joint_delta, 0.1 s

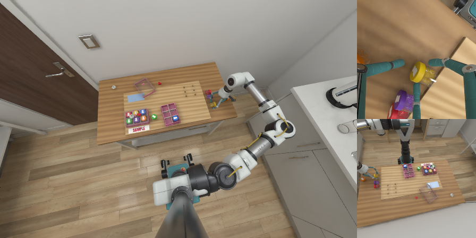R joints 104 74 -96 87 -79 88 103, 540 -405 20, 0 17 -99, 1 99 17, 57, tips 0 -35 199, 30 18 200, -30 18 200. Torso joints 249. Base. Camera 146 -22 896, 35 -7 -93, -21 -98 -1

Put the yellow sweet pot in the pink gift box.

R500499500499500500500501t500500500i500500500m500500500 B500500500
